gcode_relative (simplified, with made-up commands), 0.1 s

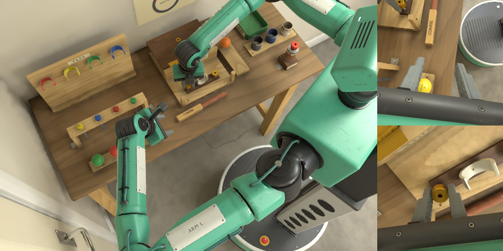R 545 49 53, 0 0 -100, -65 -76 1, 25. L 462 267 163, -5 -57 -82, -93 33 -18, 50. Base. Camera 101 572 1261, 25 -30 -92, -76 -65 0

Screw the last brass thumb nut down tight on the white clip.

T1 G91 G1 X0.3 Y-0.2 Z-2.5 A0.0 B0.0 C0.0 S18.1
